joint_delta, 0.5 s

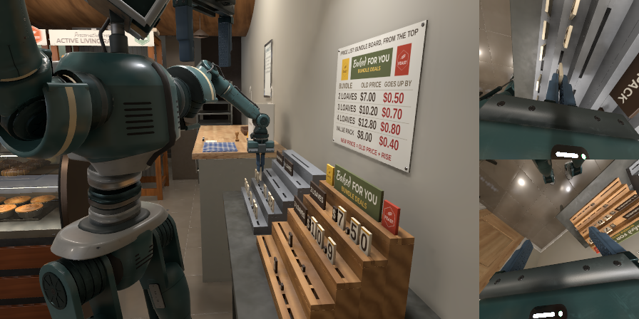R joints 144 29 -97 104 -39 98 -104, 301 -81 1343, 0 0 -100, 0 100 0, 110. L joints 51 120 -98 88 116 -51 -103, 103 682 959, 0 0 -100, 86 50 0, 5. Torso joints 493. Base. Camera 571 -542 1288, -41 89 -22, 91 42 0

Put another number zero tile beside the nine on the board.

L417539656728392492761495
